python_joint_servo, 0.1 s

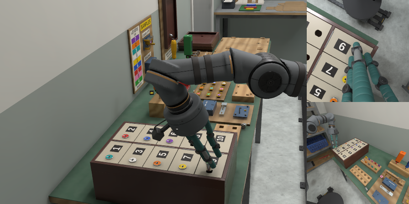R joints -81 63 70 25 -64 139 72, 480 230 177, -32 -29 -90, -92 34 22, 28. Torso joints 791. Base. Camera 315 1107 755, 31 -85 -41, -95 -32 -6
arm.servo_j([-1.414, 1.097, 1.219, 0.443, -1.114, 2.422, 1.249])
arm.gripper.move(0.028)
torso.move(0.791)
base.move(0.000, 0.000, 0.000)

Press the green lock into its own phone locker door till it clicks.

arm.servo_j([-1.428, 1.113, 1.250, 0.422, -1.099, 2.405, 1.269])
arm.gripper.move(0.025)
